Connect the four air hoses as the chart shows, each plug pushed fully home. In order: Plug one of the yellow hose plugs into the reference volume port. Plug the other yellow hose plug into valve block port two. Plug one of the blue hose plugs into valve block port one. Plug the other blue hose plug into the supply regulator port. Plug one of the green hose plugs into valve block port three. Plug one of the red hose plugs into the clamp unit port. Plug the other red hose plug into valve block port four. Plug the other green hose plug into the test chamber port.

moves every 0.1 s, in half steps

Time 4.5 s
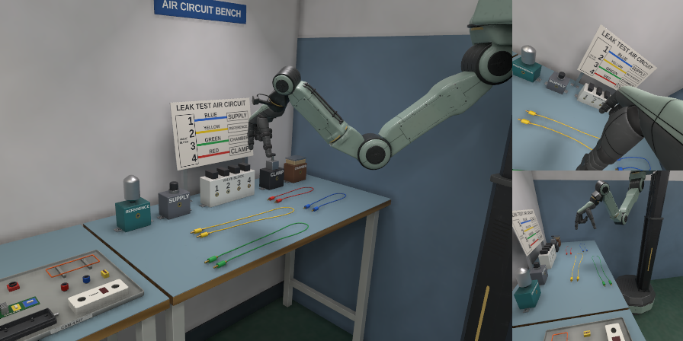C517 R507583569499600496455503589075t520490648i520617650m508552589r487548580e594577543

R503520508467502512500t500511500i500491500
R503514508466502511500t500510500i500490500
R503508505476502507500t500510500i500490498
R502504503488502503500t500510500i500490492
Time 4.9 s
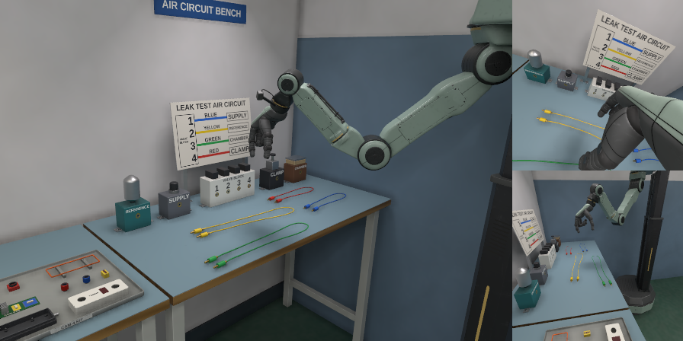C517 R507587570492596474456520588055t520504649i520603650m508553589r487548580e597579549

Rt500510495i501490486
Rt501510488i502491484
Rt501509484i502491489
Rt501507486i501491495
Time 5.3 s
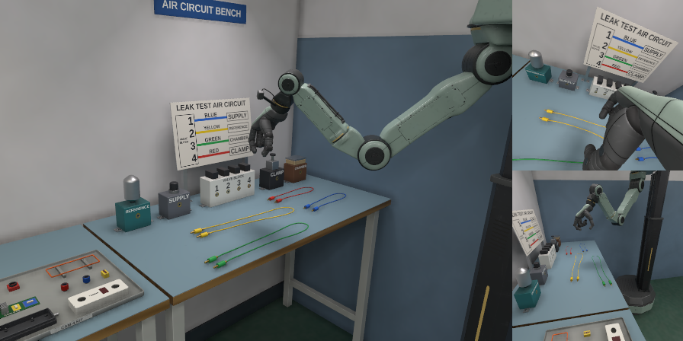C517 R507587570491596473456521587034t521518638i522589632m508553589r487548580e597579550

Rt501508491i501491499
Rt501509496i501495500 B501500503
Rt501510499i501495500 B502500511
B504500522
